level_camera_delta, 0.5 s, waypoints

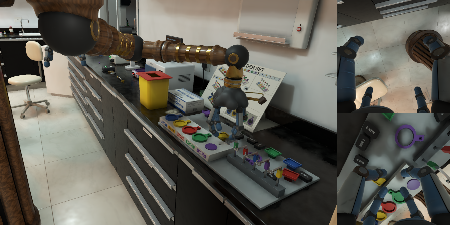R 234 422 836, -1 100 0, -92 0 -39, 58, tips 0 -39 179, 39 0 179, 0 39 179, -38 0 179. L -486 242 1184, 0 100 0, 90 0 -45, 195, tips 0 110 179, 110 0 179, 0 -110 179, -110 0 179. Base. Camera 506, 1 39 92, 100 -4 0

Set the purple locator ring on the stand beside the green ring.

R570505444499534499501t500500500i500500500m500500500r500500500 L501500500 B500500500
